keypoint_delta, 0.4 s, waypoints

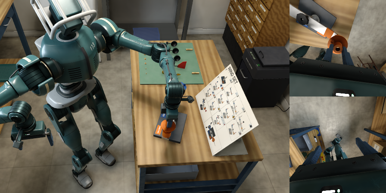R -406 917 561, 0 100 -1, -98 -1 -19, 110. L 147 950 716, 0 100 -1, 3 -1 -100, 28. Base. Camera 1182, 3 74 67, 100 -4 0

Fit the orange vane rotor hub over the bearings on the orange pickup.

R500500500 L500512500500500528501500472 B500500500
